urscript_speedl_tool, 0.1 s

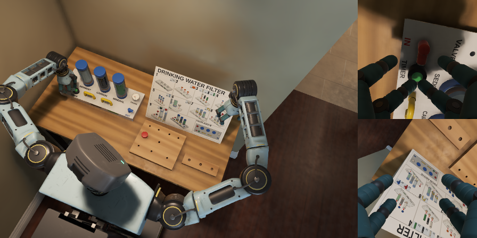R 289 1013 483, 0 100 0, -95 0 -32, 60, tips 19 -38 131, 19 38 131, -19 38 131, -19 -38 131. L -465 1245 734, 0 100 -1, 18 1 98, 50, tips 18 33 131, 19 -33 131, -19 -8 131, -19 8 131. Base. Camera 1322, 7 91 42, 100 -8 0

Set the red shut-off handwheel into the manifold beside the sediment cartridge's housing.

speedl(in_tool([0.000, 0.000, 0.000, 0.00, 0.00, 0.00]), a=5) # right
rq_move(119) # right
set_thumb([0.000, 0.000, 0.000]) # right
set_index([0.000, 0.000, 0.000]) # right
set_middle([0.000, 0.000, 0.000]) # right
set_ring([0.000, 0.000, 0.000]) # right
speedl(in_tool([0.002, -0.009, -0.092, 0.00, 0.00, 0.00]), a=5) # left
rq_move(150) # left
set_thumb([0.000, -0.028, 0.000]) # left
set_index([0.000, 0.039, 0.000]) # left
set_middle([0.000, -0.147, 0.017]) # left
set_ring([0.000, 0.141, 0.007]) # left
set_base([0.000, 0.000, 0.00])
